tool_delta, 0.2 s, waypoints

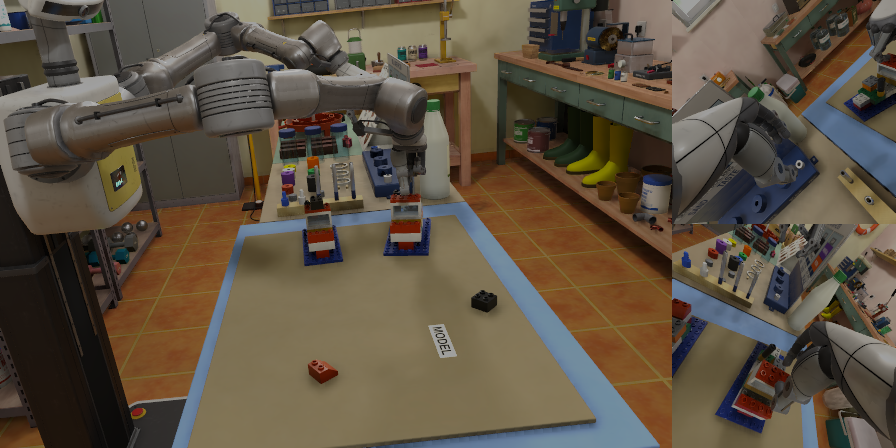R 115 387 1118, 0 100 0, 24 -1 97, 16, tips 16 28 122, 18 72 123, 7 49 68, -11 46 60. L 51 292 1445, 0 100 0, -99 0 17, 44, tips 14 -21 134, 26 -81 135, 7 -81 135, -11 -44 71. Base. Camera 520, -4 37 93, 100 9 0

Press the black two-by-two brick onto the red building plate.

R501500491500500500509t499493500i499508500m500499506r500497507 L500500500500500500499t500501500i500499500r500500499 B500500500
